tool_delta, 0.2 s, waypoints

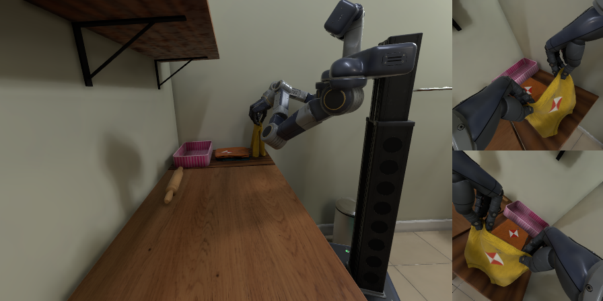R 180 176 1332, -11 99 -12, -98 -12 -16, 2, tips 19 37 125, 21 54 127, 4 53 124, -11 49 120, -28 49 109. L 183 176 1210, -2 96 29, 93 12 -36, 1, tips 12 -38 125, 23 -53 127, 2 -55 125, -12 -43 119, -28 -49 110. Base. Camera 394, -1 27 96, 100 5 0

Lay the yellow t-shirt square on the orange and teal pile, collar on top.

R497511508502500500498t502542477i498472487m500491495r499501500l500500500 L494490507498500499499t510458477i495528486m502511494r500501499l500500500 B500500500
